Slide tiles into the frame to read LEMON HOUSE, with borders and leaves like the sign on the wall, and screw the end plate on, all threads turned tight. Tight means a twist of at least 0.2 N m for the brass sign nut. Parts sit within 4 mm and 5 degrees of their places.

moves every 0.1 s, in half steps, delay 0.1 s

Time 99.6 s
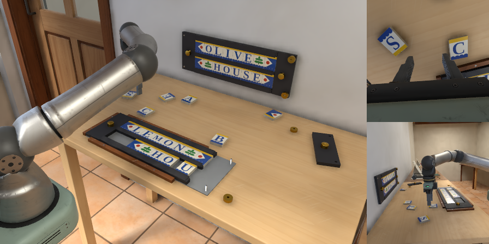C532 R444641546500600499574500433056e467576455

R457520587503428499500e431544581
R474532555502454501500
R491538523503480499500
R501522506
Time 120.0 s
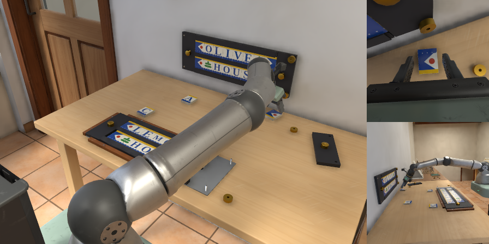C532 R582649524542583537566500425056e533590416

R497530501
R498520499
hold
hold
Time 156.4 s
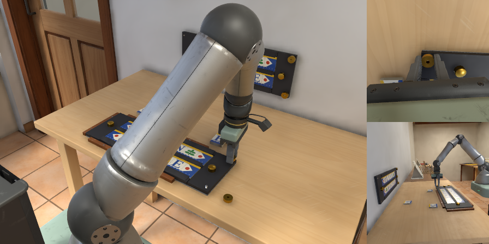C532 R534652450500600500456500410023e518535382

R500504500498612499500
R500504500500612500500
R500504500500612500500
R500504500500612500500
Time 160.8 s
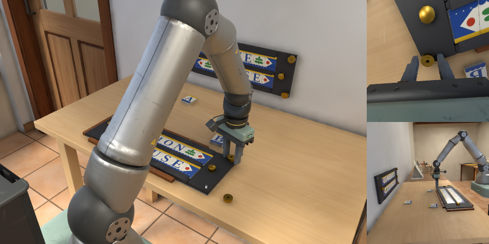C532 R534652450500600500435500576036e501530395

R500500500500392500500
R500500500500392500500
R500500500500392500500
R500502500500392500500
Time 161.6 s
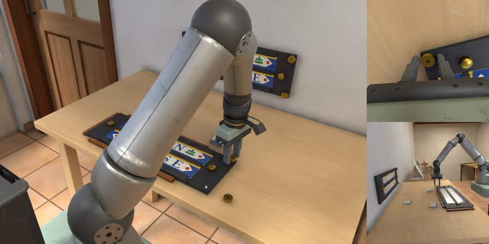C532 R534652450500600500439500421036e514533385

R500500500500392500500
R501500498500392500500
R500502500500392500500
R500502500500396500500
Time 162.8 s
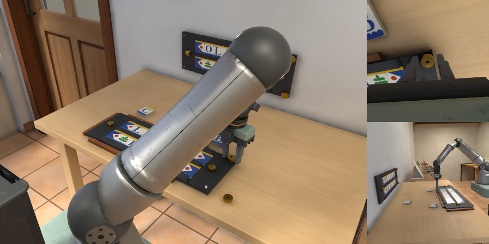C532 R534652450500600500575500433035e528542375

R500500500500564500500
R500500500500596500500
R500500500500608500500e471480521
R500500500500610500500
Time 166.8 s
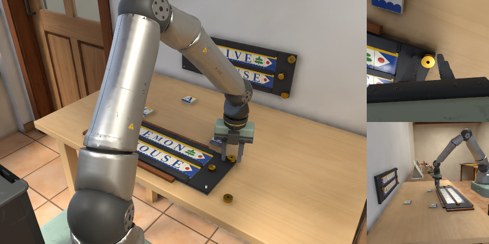C532 R534652450500600500600500494036e479533411

R500500500500392500500
R500500500500392500500
R500500500500392500500
R500500500500392500500
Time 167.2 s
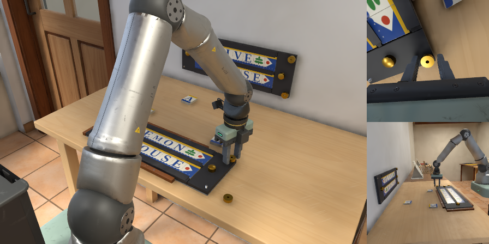C532 R534652450500600500578500562036e485531406

R500500500500392500500
R500500500499392502500
R500500500499392502500
R500500500500392500500
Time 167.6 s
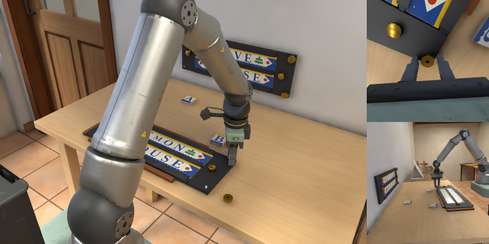C532 R534652450500600500495500600036e491530402

R498498499502394501500
R500500500500394500500
R500500500500392500500
R500500500500392500500
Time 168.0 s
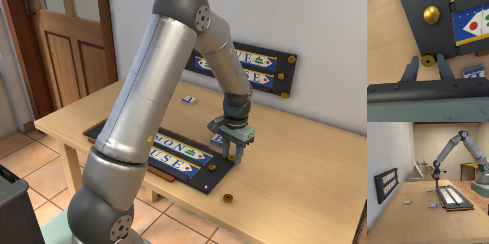C532 R534652450500600500423500563036e497530397

R501500498500392500500
R500500500500392500500
R500500500500392500500
R500500500500392500500
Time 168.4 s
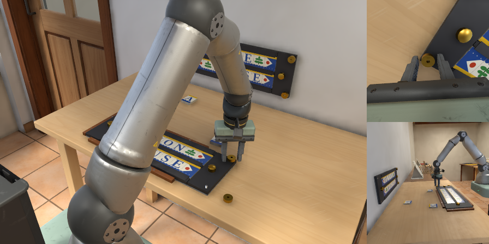C532 R534652450500600500401500484036e503530393

R500500500500392500500
R500500500500392500500e536512476
R500502500500392500500
R500500500500394500500
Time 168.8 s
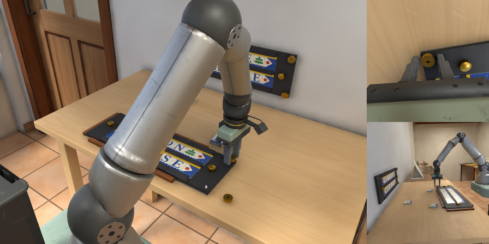C532 R534652450500600500446500416036e510532388

R499500502500392500500
R500500500500392500500
R501500498500396500500
R500500500500406500500
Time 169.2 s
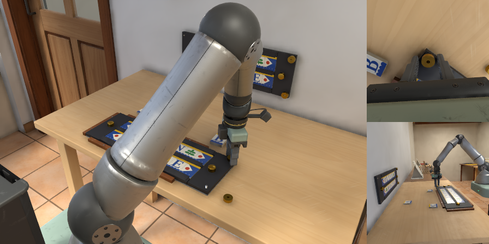C532 R534652450500600500526500403036e517535383

R500502500500422500500
R500500500500456500500
R500500500
R500500500500498500500
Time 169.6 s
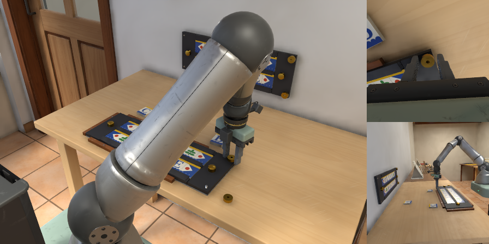C532 R534652450500600500567500426036e522537380

hold
R500500500
R500500500500504500464
R500500500500514500500
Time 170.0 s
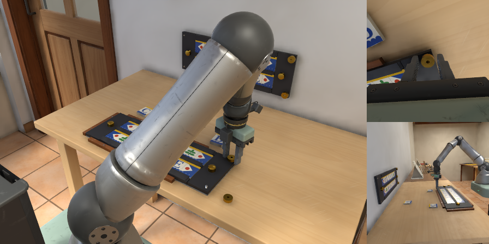C532 R534652450500600500567500426036e522537380

R500500500500530500500
R500500500500564500500
R500500500500596500500
R500500500500608500500
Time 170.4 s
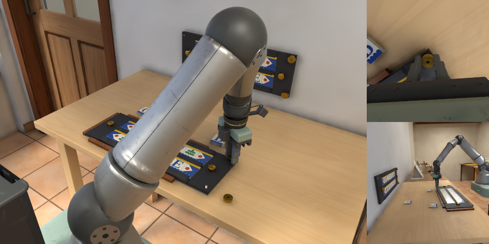C532 R534652450500600500535500406023e519536382

R499500502500610500500
R499500502500612500500
R499500502500612500500
R499500502500610500500
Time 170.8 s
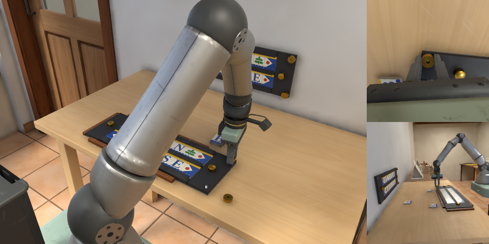C532 R534652450500600500452500412023e512533387

R499500502500610500500
R501500503500610500500
R501502503500610500500
R501500503500610500500
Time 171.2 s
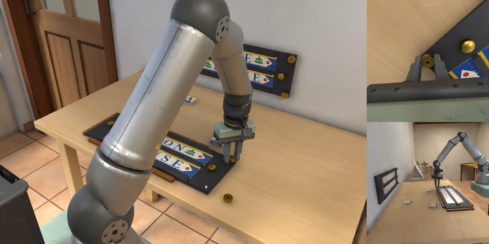C532 R534652449500600500402500479023e505531391

R501500503500610500500
R501500503500610500500
R501500503500610500500
R501502503500610500500
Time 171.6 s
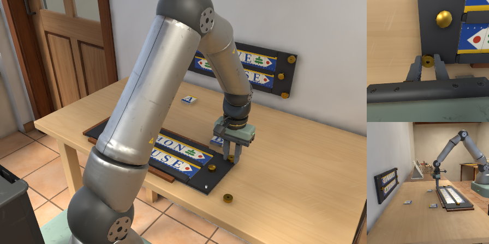C532 R534652449500600500420500560023e499530396

R502502501500610500500
R502502501500610500500
R502500501498610499500
R502502501498610499500
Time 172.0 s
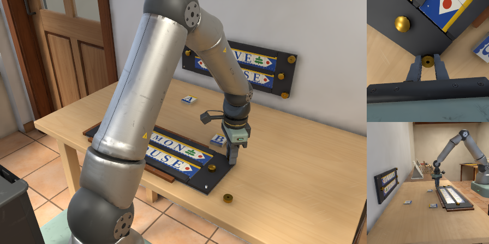C532 R533652450500600500493500600023e493530400

R502502501500610500500
R502502501500610500500
R503502499498610499500e478506518
R503502499498610499500
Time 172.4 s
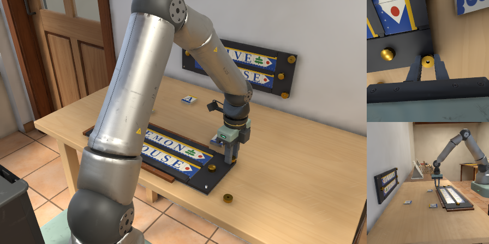C532 R534652450500600500571500571023e487530405

R503502499500612500500
R501502498500612500500
R501502498500610500500
R500502500500608500500
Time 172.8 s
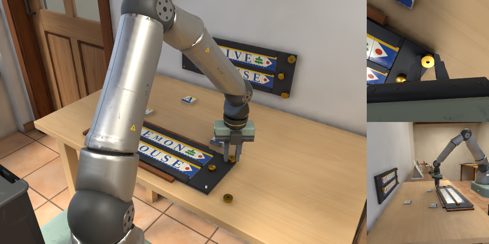C532 R534652450500600500600500492023e481532410

R500502500498608499500
R500502500497596501500
R500502500499578502500e459526538
R500500500500544500500
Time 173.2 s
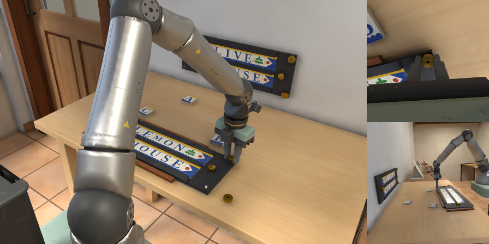C532 R534652450500600500566500425023e474535415

hold
hold
R500500500500486500513
R500502500500468500500
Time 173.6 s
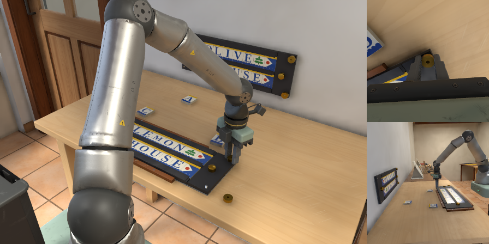C532 R534652450500600500557500418023e470538419

R500502500500436500500
R500500500500406500500
R500498500500394500500
R500500500500392500500
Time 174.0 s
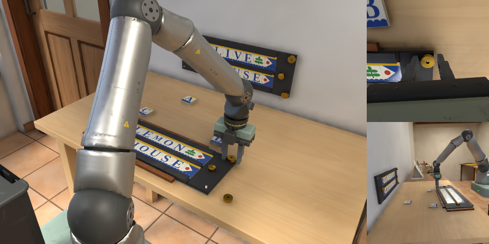C532 R534653450500600500592500462036e474535416

R500500500500392500500
R500500500500392500500
R500500500502392501500
R500500500502392501500
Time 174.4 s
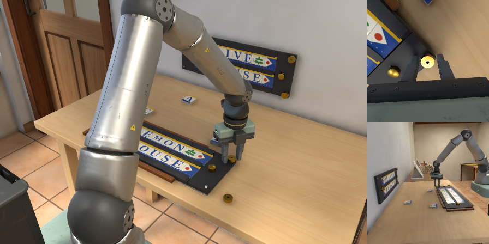C532 R534653450500600500590500543036e481532410

R500500500500392500500
R500498500500394500500
R500500500500394500500
R500500500500392500500
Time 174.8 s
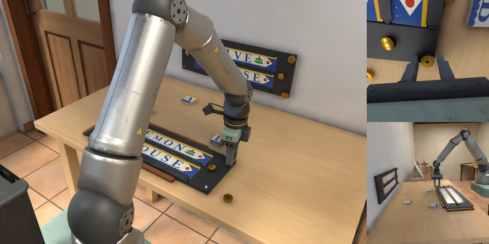C532 R534653450500600500538500592036e487531405

R500500500500392500500
R500500500500392500500
R500500500500392500500
R500500500499392502500
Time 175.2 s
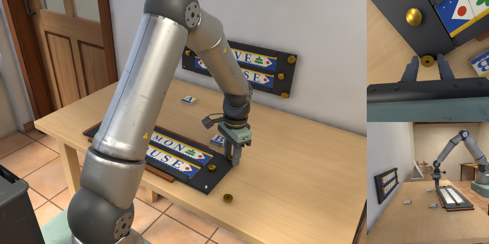C532 R534653450500600500447500585036e493530401

R500500500499394502500
R500500500500394500500
R498500499500392500500
R500500500500392500500
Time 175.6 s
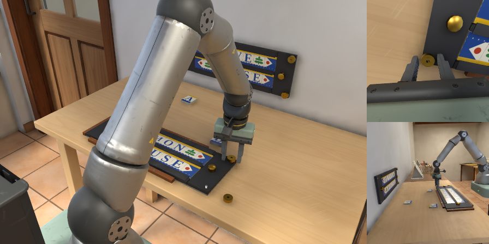C532 R534653450500600500402500518036e499530396

R500500500500392500500
R500500500500392500500
R500500500500392500500
R500500500502392501500
